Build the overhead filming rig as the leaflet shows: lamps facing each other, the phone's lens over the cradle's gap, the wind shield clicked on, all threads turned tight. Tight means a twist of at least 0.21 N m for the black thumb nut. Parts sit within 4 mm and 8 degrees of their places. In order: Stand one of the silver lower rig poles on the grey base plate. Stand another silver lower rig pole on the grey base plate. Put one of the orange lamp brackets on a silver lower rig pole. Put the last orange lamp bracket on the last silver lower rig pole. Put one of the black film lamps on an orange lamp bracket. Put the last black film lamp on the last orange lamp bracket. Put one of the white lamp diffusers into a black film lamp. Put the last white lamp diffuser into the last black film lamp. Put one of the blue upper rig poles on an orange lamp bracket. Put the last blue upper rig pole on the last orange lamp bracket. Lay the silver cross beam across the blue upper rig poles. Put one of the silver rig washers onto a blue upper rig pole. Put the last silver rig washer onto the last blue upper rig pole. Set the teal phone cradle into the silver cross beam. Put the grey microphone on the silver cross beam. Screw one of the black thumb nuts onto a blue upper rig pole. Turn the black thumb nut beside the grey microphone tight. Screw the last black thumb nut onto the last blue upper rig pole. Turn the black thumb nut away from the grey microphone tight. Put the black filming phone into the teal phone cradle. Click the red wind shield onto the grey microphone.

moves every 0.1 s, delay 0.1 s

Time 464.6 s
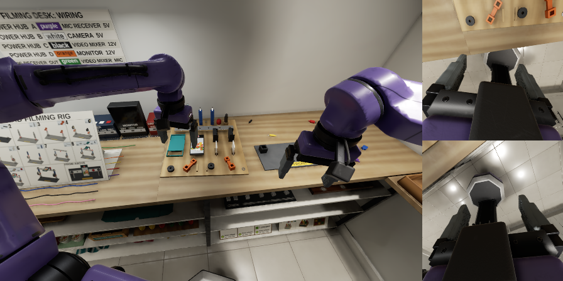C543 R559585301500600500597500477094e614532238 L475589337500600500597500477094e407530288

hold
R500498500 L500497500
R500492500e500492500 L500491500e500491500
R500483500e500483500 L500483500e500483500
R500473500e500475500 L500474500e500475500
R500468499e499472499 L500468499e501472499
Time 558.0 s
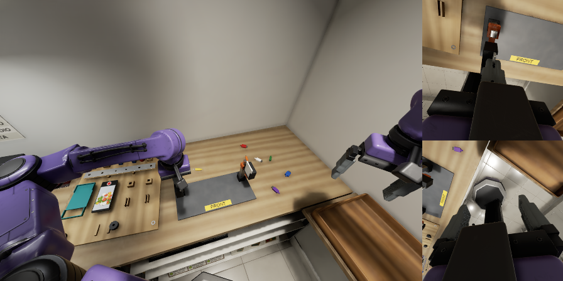C543 R591585297500600500584500445094e626545222 L471628323499600505596499527003e391580298

L500501500500500500515
hold
hold
hold
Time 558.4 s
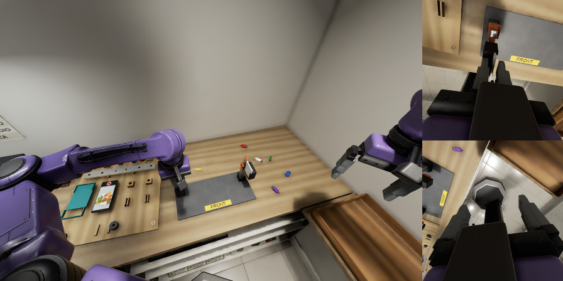C543 R591585297500600500583500445094e627545222 L471628323499600505596499527018e391580298

L500498500
L499489500
L497480503
L485479512499501500500
L472485522
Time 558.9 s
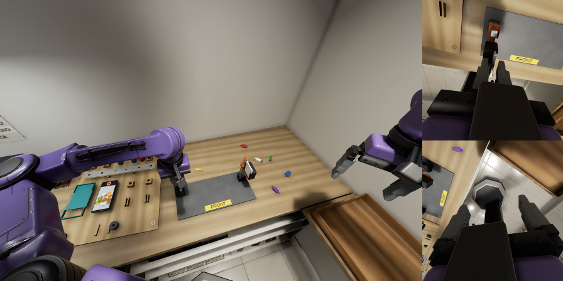C543 R591585297500600500583500445094e626545222 L470624323499600505596499527018e390578297

Re500499500 L459494531499501500500e482502480
L452500536499501500526
L449506538
L449509538499502500500
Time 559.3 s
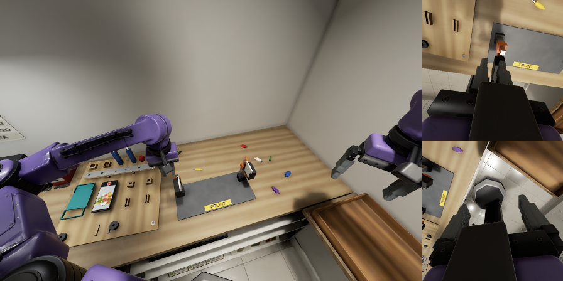C543 R591586297500600500584500445094e627545222 L457622334500600503597499526044e384579290

L450510537
L451510538500502500500
L451510538500502501500
L450511538e499505497
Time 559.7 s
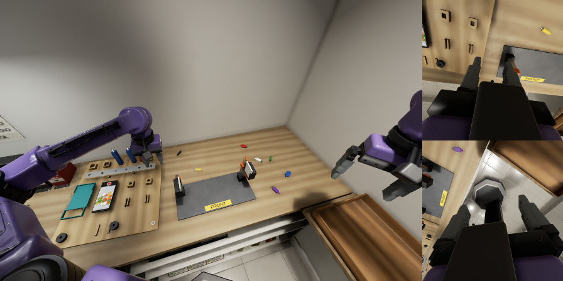C543 R591586297500600500584500445094e626545222 L439625348500600502597499524044e381579286

L450511538500501501500e501506501
L450511538500501500500e503506504
L451511538500502500500e506504509
L451511538500502500500e508504511
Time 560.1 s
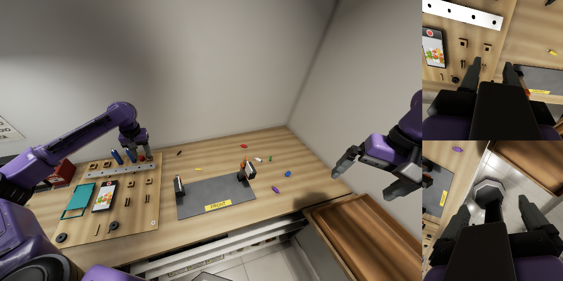C543 R591585297500600501584500445094e627545222 L421629361500600501598500522044e382581287

L451511538500502500500e511506514
L451511538
L451511538500501501500
L454509537500501501500
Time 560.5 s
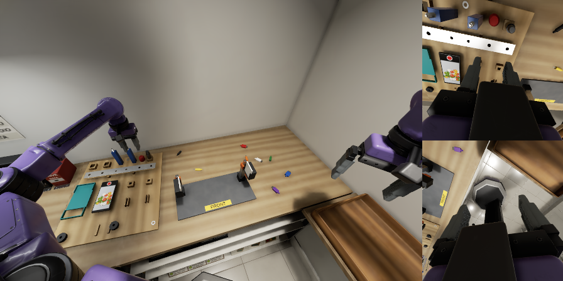C543 R591586297500600501584500445094e627545222 L404633374501600500598499520044e387583293

L468506526
hold
hold
hold
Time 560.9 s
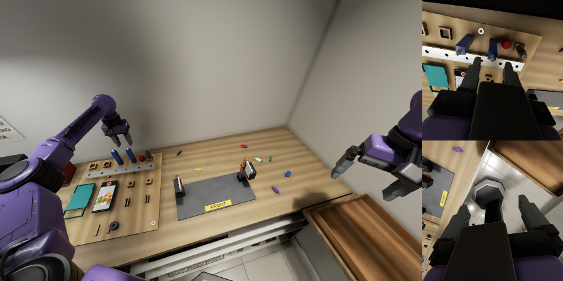C543 R591586297500600500584500445094e627545222 L393635382501600499598500519044e392583298

hold
L500514500
L500529501
L500539500e502515500
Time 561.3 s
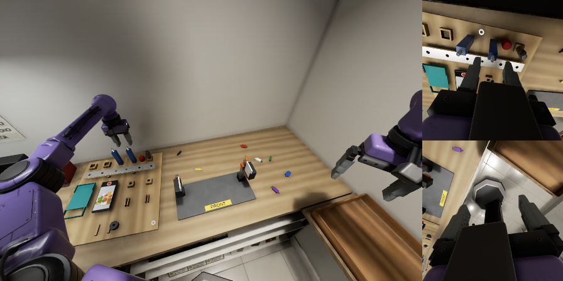C543 R591586297500600500584500445094e626545222 L393637382500600500598500519044e392584299

L500538500
L500526499
hold
hold
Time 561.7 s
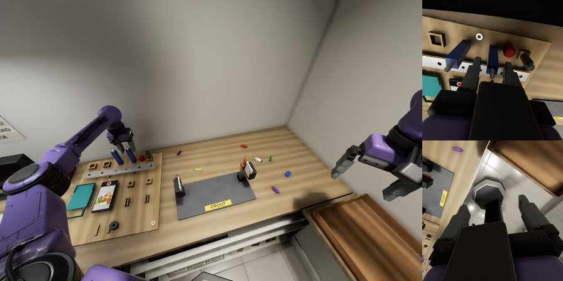C543 R591585297500600500584500445094e627545222 L393649382500600500598500519044e392588298

hold
hold
L500500501500500500460
L500500500500500500460
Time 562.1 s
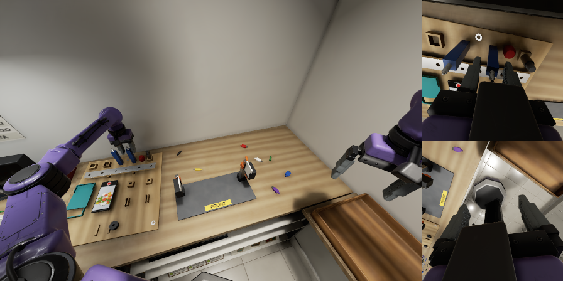C543 R591585297500600500584500445094e626545222 L394649382500600500598500519044e392588299

L500500500500500500461
hold
hold
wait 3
L500485500
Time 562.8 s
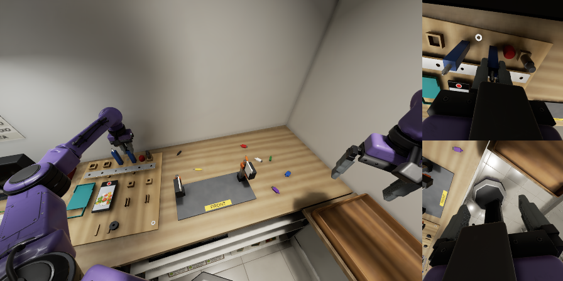C543 R591585297500600500584500445094e626545222 L394649382500600500598500519019e392588298

L502471500
L511459498
L522456495
L537457492e497491498
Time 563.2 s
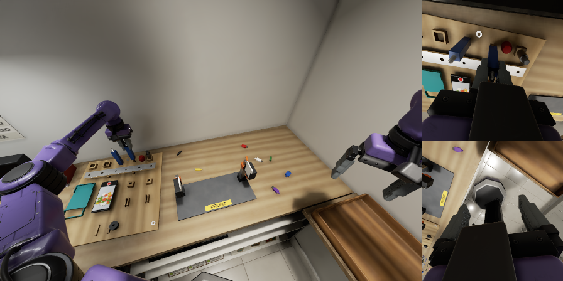C543 R591585297500600500584500445094e627545222 L397638382500600500598500519019e391584298

L548461490
L557469489500499500500
L561477489
L564482488
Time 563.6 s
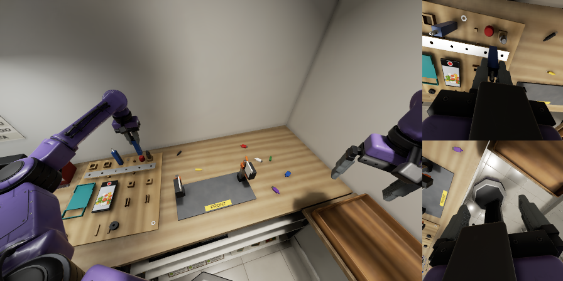C543 R591586297500600500583500445094e627545222 L415627378499600500598500520019e391581298

L565484487e511497510
L566485487500499499500
L565486487
L565486487
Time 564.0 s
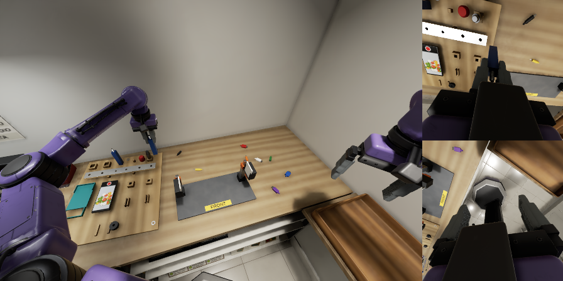C543 R591586297500600500584500445094e627545222 L437622374500600500598500521019e395580302

L565486487500499500500e524494517
L565486487e527495520
L565486487500499500500e531493519
L564486487e533491519
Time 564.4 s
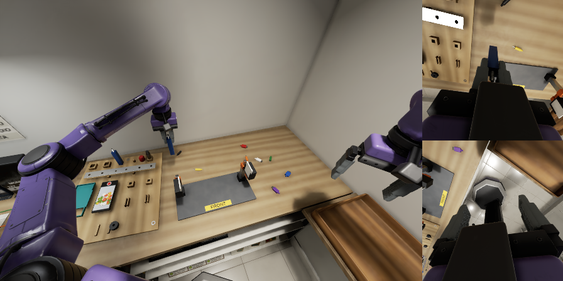C543 R591586297500600500584500445094e627545222 L460617370500600500598500522019e404577308

L564486487500499499500e535490518
L564486487500499499500e538489517
L564486487e540487515
L564486487500499500500e543488513
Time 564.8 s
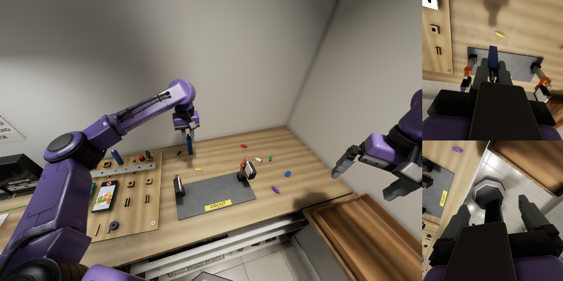C543 R591585297500600500584500445094e626545222 L482613365500600500597500523019e417573314

L564486487e548487512
L564486487500499500500e550487509
L564486487e550488505
L564486487501499499500e552489502
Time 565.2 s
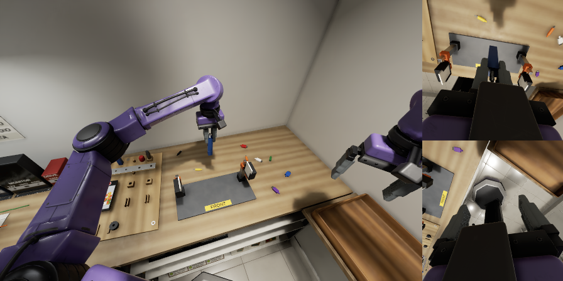C543 R591586297500600500583500445094e626545222 L505608361499600499597501524019e435569318

L564486488501499499500e555489498
L564486488e560488494
L562488488500499500500e562491489
L552495489
